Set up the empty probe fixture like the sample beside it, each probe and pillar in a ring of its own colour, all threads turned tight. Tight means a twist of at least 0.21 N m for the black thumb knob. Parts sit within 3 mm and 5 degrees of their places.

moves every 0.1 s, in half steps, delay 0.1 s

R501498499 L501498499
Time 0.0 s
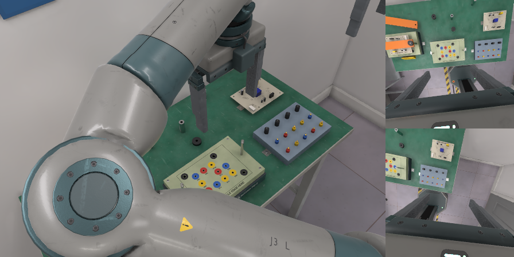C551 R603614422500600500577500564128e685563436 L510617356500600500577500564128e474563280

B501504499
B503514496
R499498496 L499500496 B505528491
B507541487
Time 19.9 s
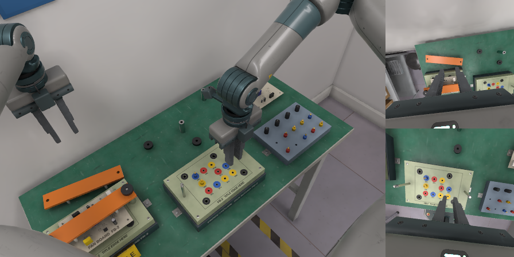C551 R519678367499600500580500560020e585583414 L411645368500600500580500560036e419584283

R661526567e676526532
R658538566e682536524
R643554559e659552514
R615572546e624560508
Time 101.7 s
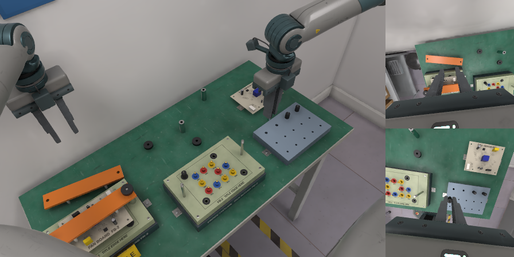C551 R544669397500600501580500561013e626584419 L411645368500600500580500560036e419585283

R401470380e354464479
R399480378e351472474
R398490379e349480465
R399498378e348488458
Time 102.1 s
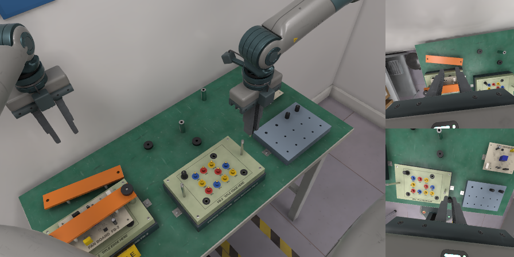C551 R527664378500600501580499561013e603576416 L411645368500600500580500560036e419584283

R399510378e349498451
R401520380e351506444
R402534384e355518440
R406550388e361530437
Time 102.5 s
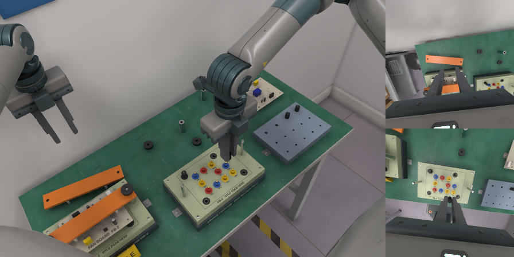C551 R510666358501600500580499560013e578574408 L411645367500600500580500560036e419585283

R421564404
R444574430
R466572457
R485562481
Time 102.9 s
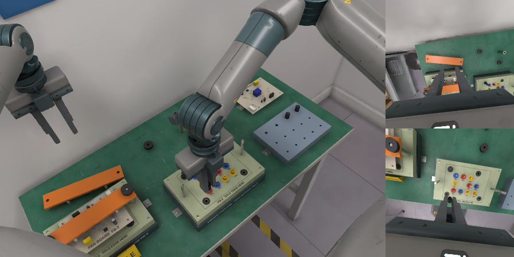C551 R497677343501600500580499561013e557580399 L410645367500600500580500560036e419584283

R496544493
R503524497
hold
hold
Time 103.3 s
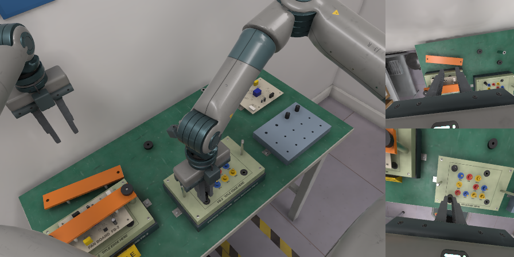C551 R496684342500600500580500561013e552586397 L411645368500600500580500560036e419584283

hold
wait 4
R506498500
hold
hold
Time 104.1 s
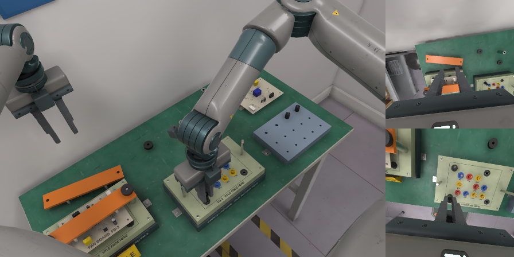C551 R496684342500600500580500561013e552586398 L411645367500600500580500560036e419584283

R503498500
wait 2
R501500499
R501502499
R501508499
R503514500
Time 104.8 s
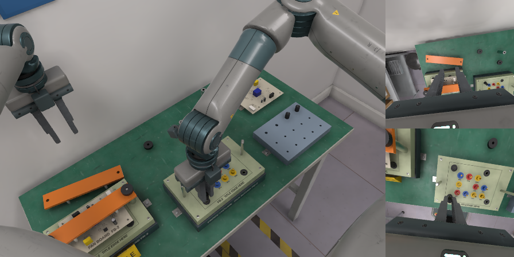C551 R496684342500600500580500561013e552586398 L411645367500600500580500560036e419584283

R503522500
R503524500
R503520500
hold
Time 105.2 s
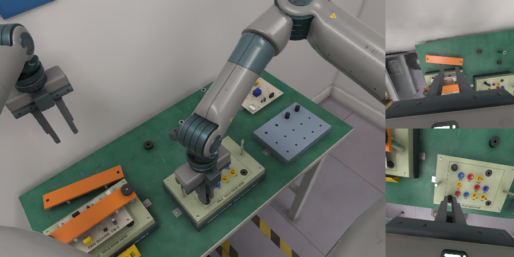C551 R496687342500600500580500561013e552588398 L411645368500600500580500560036e419584283

hold
hold
R503500500500500500510
hold
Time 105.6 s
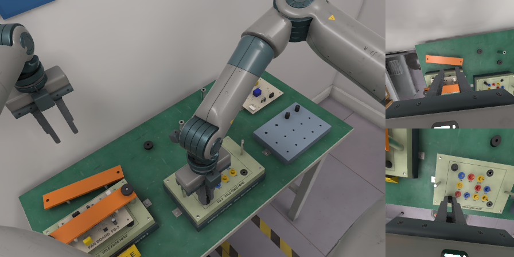C551 R496689342500600500580500561013e551589398 L411645367500600500580500560036e419584283

R501498499
hold
R503486497
R504468499
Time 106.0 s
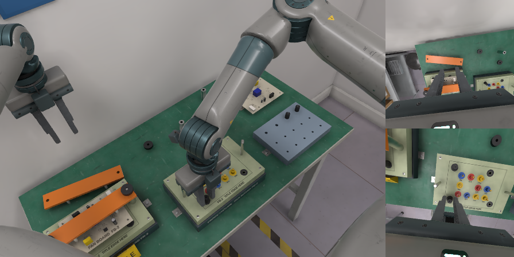C551 R496689342500600500580500561023e551589398 L411645368500600500580500560036e419584283

R515442513
R535418536e557446524
R562412565e593438542
R585424590
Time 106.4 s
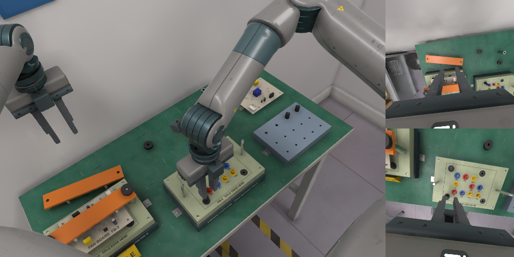C551 R499680345500600500580500561023e555584399 L410645367500600500580500560036e419584283

R603448606
R609468617
R614482618e654502562
R615492620e656508552
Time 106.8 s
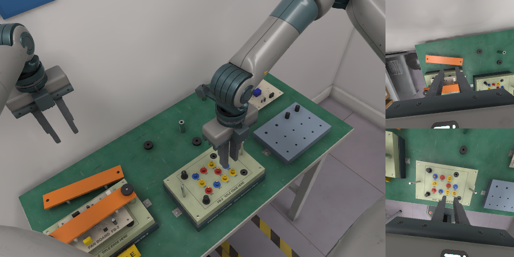C551 R515671363499600500580501561023e577578409 L411645368500600500580500560036e419585283

R615498620e658514542
R615506620e660524535
R614512621e656530525
R612518620e651536517
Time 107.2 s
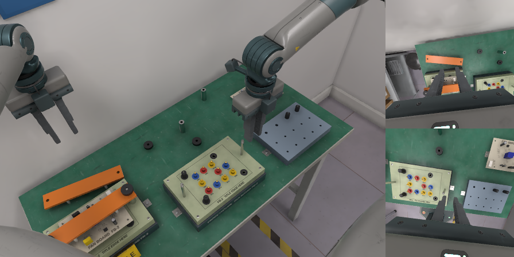C551 R533671382499600500580501561023e604579417 L411645367500600500580500560036e419585282

R611526618e647542509
R611534618e640548502
R608544615e629550496
R605556612e616554491
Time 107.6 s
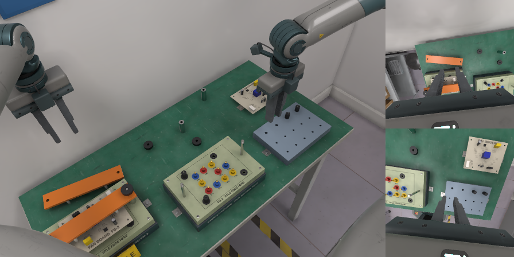C551 R551676402499600499579501561023e629586419 L411645368500600500580500560036e419584282

R592570598e590554491
R573582577e563552494
R550584549
R527576527
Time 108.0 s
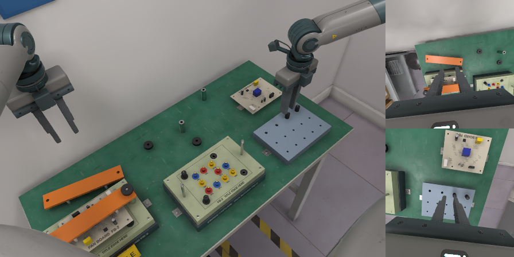C551 R565687418499600499580501561023e647594418 L411645368500600500580500560036e419584282

R511556509
R503532500
hold
hold
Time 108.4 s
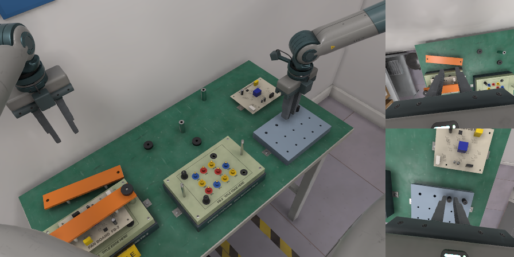C551 R568696420500600500580500561023e648600418 L411645368500600500580500560036e419585283

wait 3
R499498499
hold
R499498499
hold
hold
R500498497500500500477
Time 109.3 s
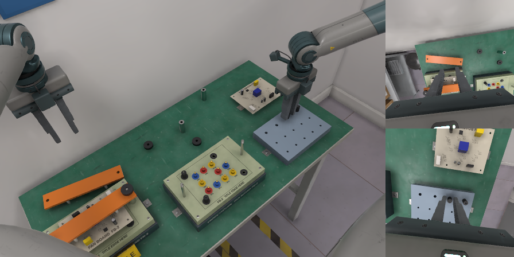C551 R567697420500600500580500561023e648600418 L411645368500600500580500560036e419584283

hold
hold
hold
R501486499
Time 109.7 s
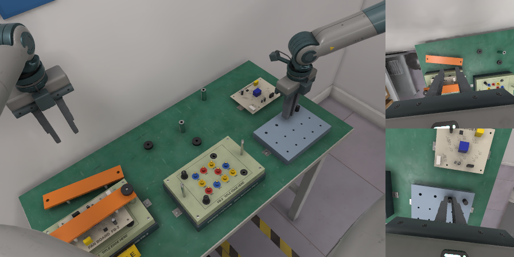C551 R567697420500600500580500561013e648600418 L411645368500600500580500560036e419584283

R501464499
R488434490
R462408473e466452501
R430402453e433440507
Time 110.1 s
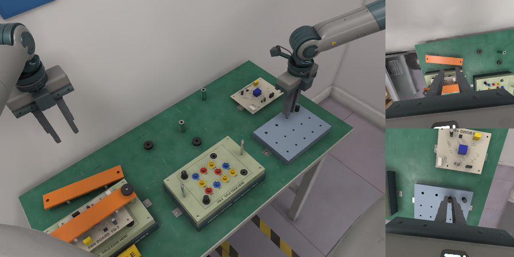C551 R566691419500600500580500561013e648598418 L411645368500600500580500560036e419584283

R402412435e399438511
R385430421e375446511
R375446417e362458509
R371458412e354464503
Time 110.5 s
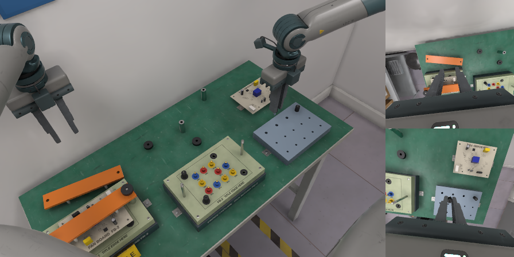C551 R551677409500600500580500561013e635588419 L411645368500600500580500560036e419585283

R369468411e350470496
R368478412e346478489
R367488411e344486480
R368500412e347498475
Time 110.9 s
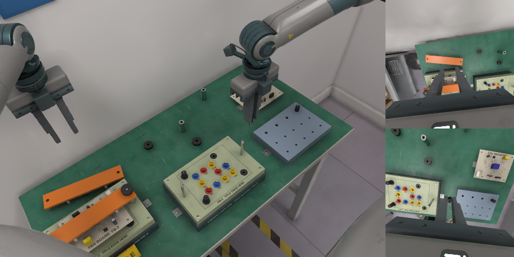C551 R529672395501600500580499561013e611582419 L411645368500600500580500560036e419584283

R371514412e344508466
R387532421
R412548439
R444556462
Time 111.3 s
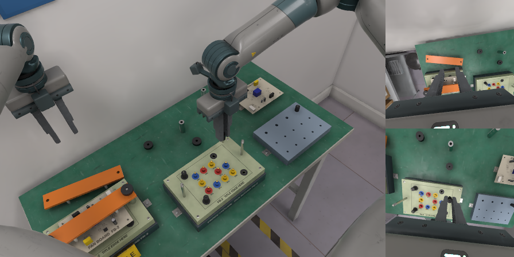C551 R508675382501600500580499561013e585582414 L410645367500600500580500560036e419584282

R474554480
R492540494
R500524497
hold
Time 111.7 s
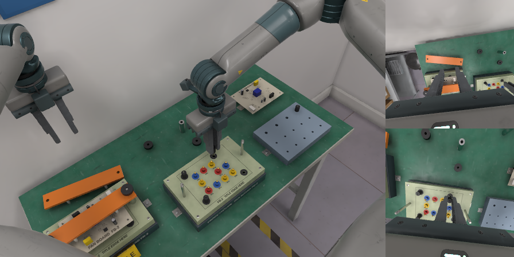C551 R503683378500600500580500561013e576588412 L411645368500600500580500560036e419584282

hold
hold
hold
hold
hold
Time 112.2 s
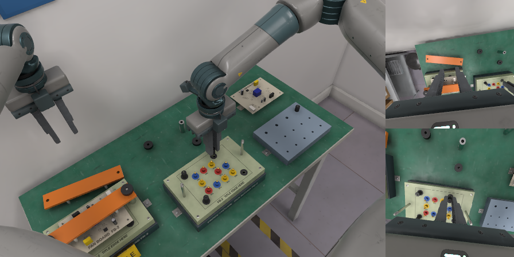C551 R502684378500600500580500561013e576589412 L411645367500600500580500560036e419584282

R506498500
hold
R506498500
hold
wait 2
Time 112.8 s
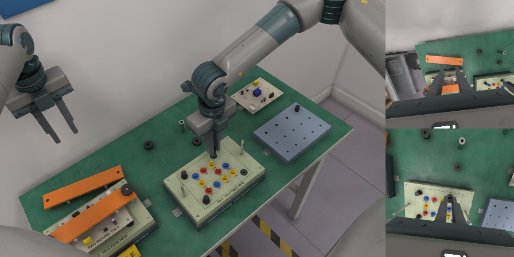C551 R503684378500600500580500561013e576589413 L411645368500600500580500560036e419584282

R503500500
R503502500
R503508500
R504514499
R503522497
R504524499
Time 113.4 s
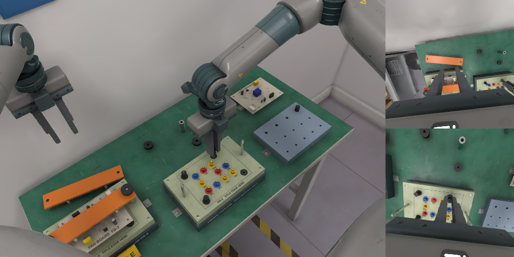C551 R503686379500600500580500561013e576590413 L411645367500600500580500560036e419584282

R504520499
hold
hold
hold
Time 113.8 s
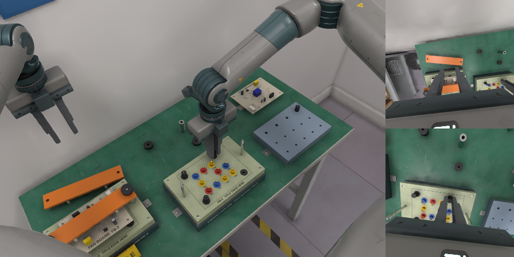C551 R503689378500600500580500561013e575592413 L411645368500600500580500560036e419584282

R503500500500500500510
hold
R501498499
R501496499
R501492499
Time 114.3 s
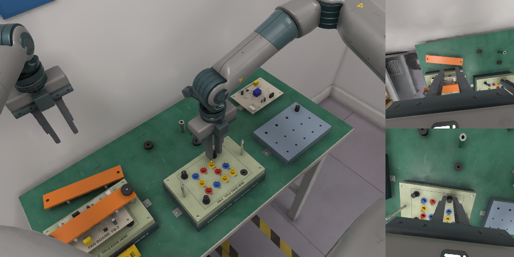C551 R503689379500600500580500561023e575592413 L411645368500600500580500560036e419584282

R501478499
R508458503
R537434523e545458508
R574420546e591448520
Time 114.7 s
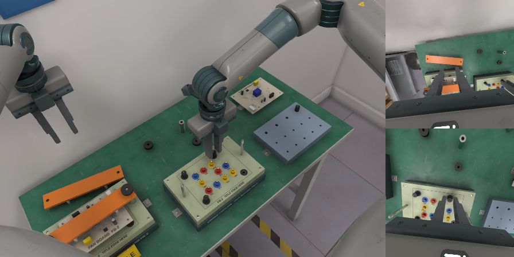C551 R503686378500600500580500561023e576591413 L411645368500600500580500560036e419584282

R610430570e630458530
R634452584e656478534
R647476593e666496530
R650492596e667510523
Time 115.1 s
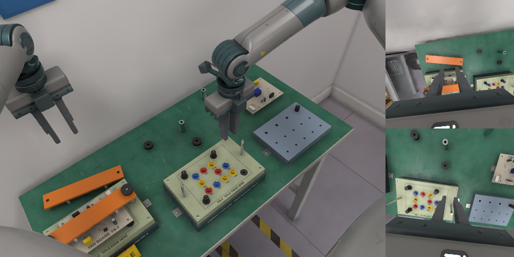C551 R517675388499600500579501561023e594583417 L411645367500600500580500560036e419584282

R650502596e668522515
R650512596e664528504
R650520596e660532494
R649528594
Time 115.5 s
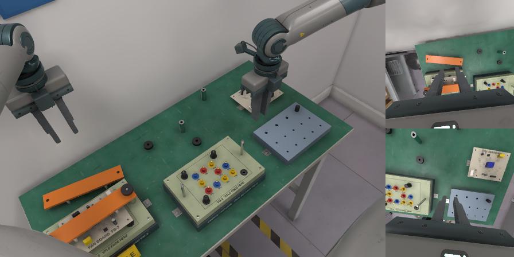C551 R542675404499600500580501561023e623585420 L411645368500600500580500560036e419584282

R645540593
R639552590
R618570576e597552479
R592580559e567548485
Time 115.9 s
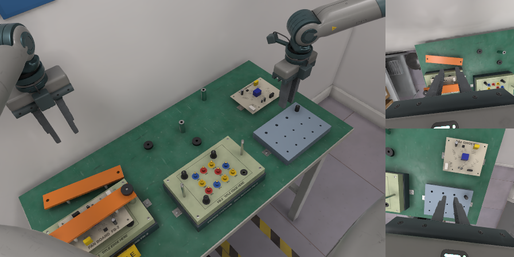C551 R565681419499600499579501561023e649593417 L411645368500600500580500560036e419585282

R556580535e530536494
R528568515
R510544505
R501520499
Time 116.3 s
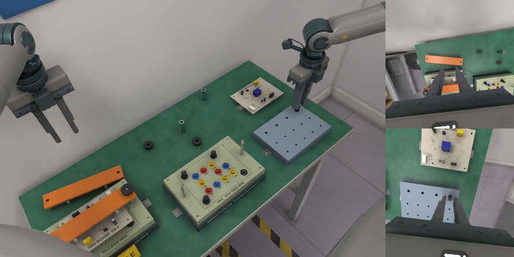C551 R577694427499600499580501561023e658600415 L411645368500600500580500560036e419585283

hold
hold
hold
hold
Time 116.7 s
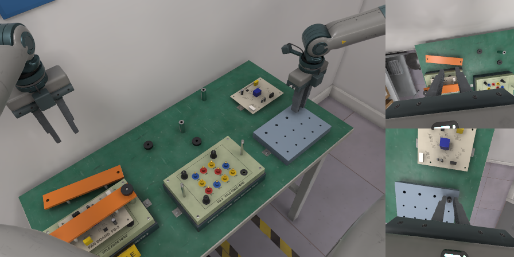C551 R578697427500600500580500561023e657601415 L411645368500600500580500560036e419585283

hold
hold
R497498497
hold
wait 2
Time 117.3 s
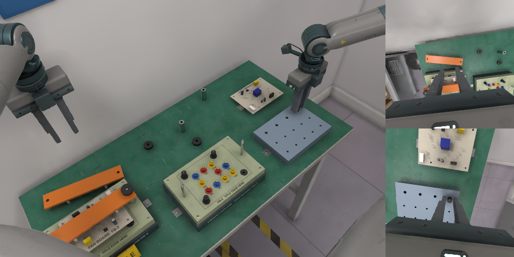C551 R577697427500600500580500561023e657601415 L411645368500600500580500560036e419585283

hold
R500498497500500500477
hold
hold
hold
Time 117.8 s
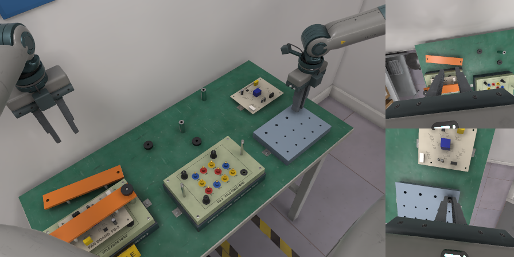C551 R577697427500600500580500561013e657601415 L411645368500600500580500560036e419585283

R501484499
R501462499
R488434484
R466408457
R440402425e451446509
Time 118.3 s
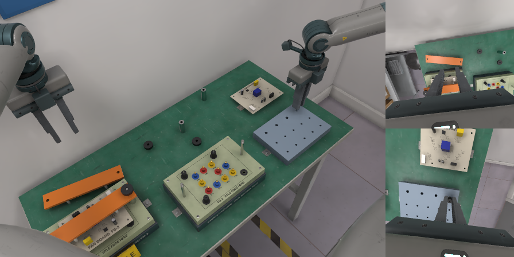C551 R577692427500600500580501561013e658599415 L411645368500600500580500560036e419585283

R419412400e423442516
R406430383e399442520
R399446372e380448520
R395460368e368454518
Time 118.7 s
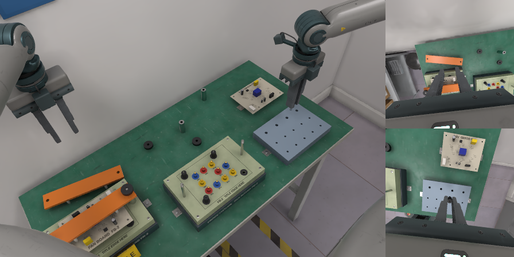C551 R565678413500600501580500561013e648590416 L411644368500600500580500560036e419584283

R394470366e354458512
R394480366e341462504
R393488365e335468497
R393498365e329478488
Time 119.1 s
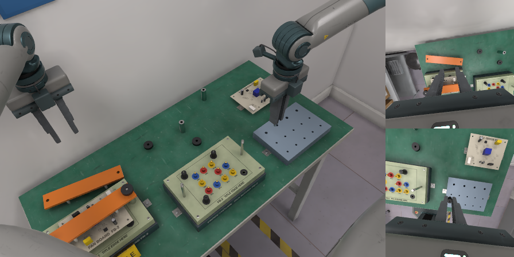C551 R548672392500600501580499561013e625582419 L411645368500600500580500560036e419585283

R394514366e324492479
R405532381
R425550406
R450558437
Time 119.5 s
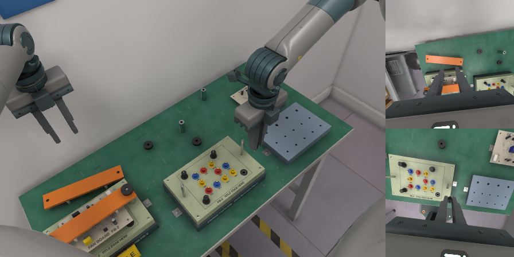C551 R530674371501600501580499561013e596579416 L411645368500600500580500560036e419584283

R477556466
R493542487
R502524496
hold
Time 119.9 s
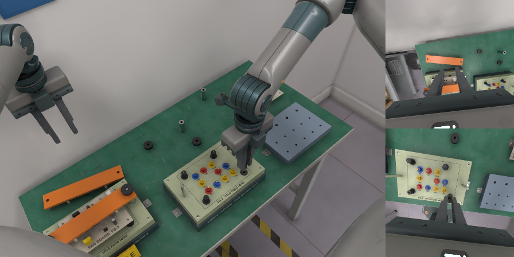C551 R524683363500600500580500561013e584585414 L411645368500600500580500560036e419584283

hold
hold
hold
hold
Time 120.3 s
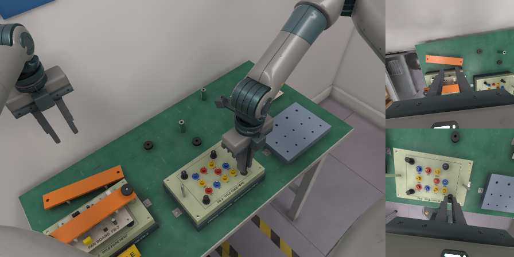C551 R524684363500600500580500561013e584586415 L411645367500600500580500560036e419584282

hold
R504498502
hold
R506500500
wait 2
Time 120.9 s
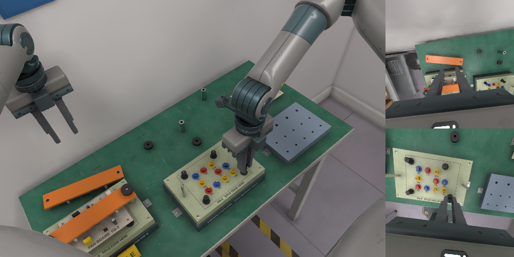C551 R524684363500600500580500561013e584586415 L411645367500600500580500560036e419584282

R503498500
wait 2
R501500499
R501502499
R501508499
R503514500
R503522500e492514500
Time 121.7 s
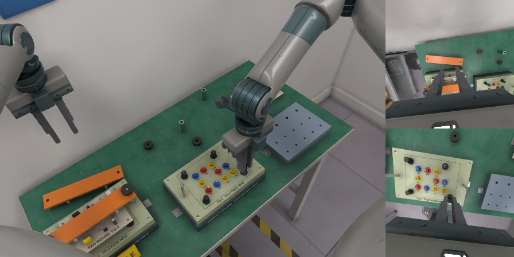C551 R524685363500600500580500561013e584586415 L411645367500600500580500560036e419584282

R503526500
R503520500
hold
hold
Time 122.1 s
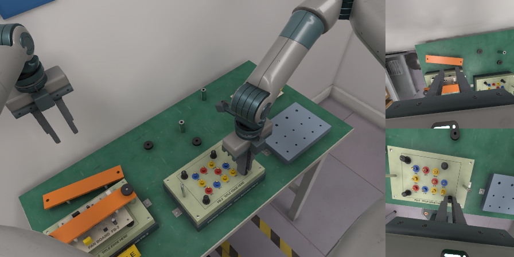C551 R524689363500600500580500561013e583588415 L411645368500600500580500560036e419584282

hold
R503500497500500500529
hold
hold
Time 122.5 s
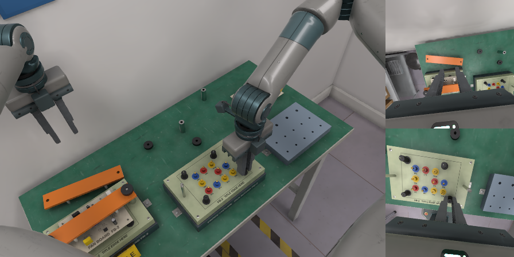C551 R524689363500600500580500560028e583588415 L411645367500600500580500560036e419584282

hold
R503486500
R503468500
R507438513
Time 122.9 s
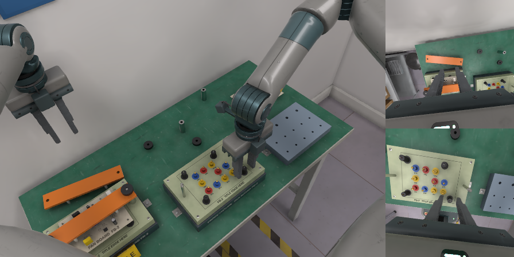C551 R524688363500600500580500561042e583588415 L411645368500600500580500560036e419584282

R512406537
R522400575e587446507
R532420615
R539456643
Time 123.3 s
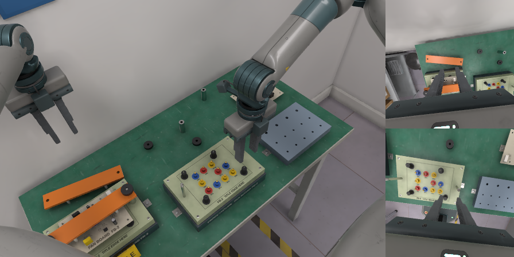C551 R526675370500600500580500561042e591581415 L411645367500600500580500560036e419584282

R542490659
R545514665e598536521
R545530665e584542518
R547540663503500500500e572542513
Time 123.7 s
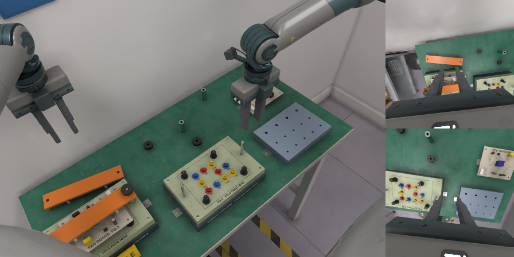C551 R532673396500600499580501561042e610583419 L411645368500600500580500560036e419585282

R545548662
R544556660
R542560659
R543562656
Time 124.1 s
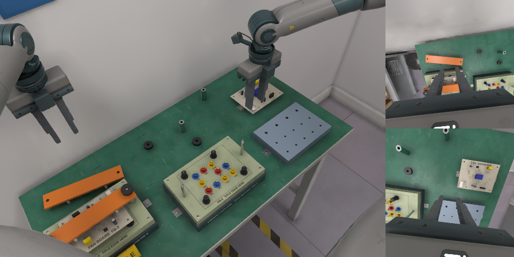C551 R539680423499600499579501561042e621590421 L411645368500600500580500560036e419585282

R540564650
R534556632
R527546603e488534505
R518530567
